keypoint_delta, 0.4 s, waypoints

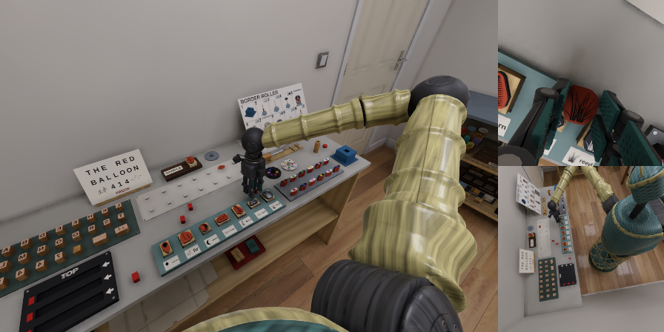R 15 628 603, -1 100 0, 71 0 71, 35. Base. Head -40 40. Camera 683, 0 65 76, 100 0 0

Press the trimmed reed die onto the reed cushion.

R559499496501501511503500487 B500500500
